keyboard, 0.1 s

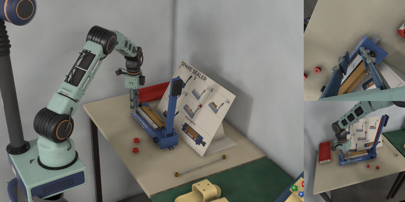R -83 1098 1870, 0 100 1, 22 -1 97, 35. Camera 1979, 0 50 87, 100 0 0

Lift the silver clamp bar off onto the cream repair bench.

> d1 r3 s1 x1
